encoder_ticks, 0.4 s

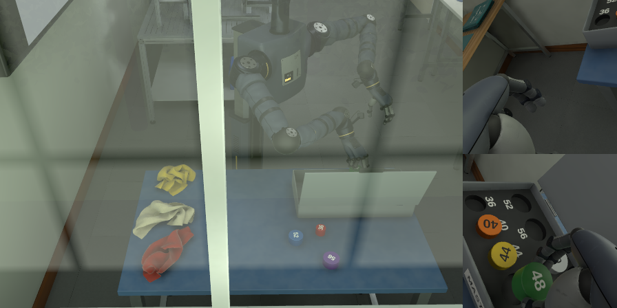R joints 69 23 -95 110 31 -93 103, 486 -34 116, 0 0 -100, 98 -21 0, 41, tips 15 19 124, 24 75 125, 7 75 125, -10 42 56, -22 41 51. L joints 66 82 -91 140 32 -62 74, 397 281 163, 0 0 -100, -100 1 0, 60, tips 15 -9 124, 24 -84 125, 7 -85 125, -10 -40 66, -21 -39 60. Torso joints 762. Base. Camera 1127 -1390 1272, -56 57 -60, 72 69 -2
2832,2307,964,3304,2401,993,3215,41,15,19,124,24,75,125,7,75,125,-10,42,56,-22,41,51,2797,2983,1011,3645,2408,1345,2888,60,15,-9,124,24,-84,125,7,-85,125,-10,-40,66,-21,-39,60,762,0,0,2048

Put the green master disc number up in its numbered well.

2823,2307,963,3293,2398,1006,3212,26,17,41,119,23,63,124,6,64,122,-11,42,56,-21,41,51,2797,2983,1011,3645,2407,1345,2888,60,15,-9,124,24,-85,125,7,-85,125,-10,-41,66,-21,-39,60,762,0,0,2048
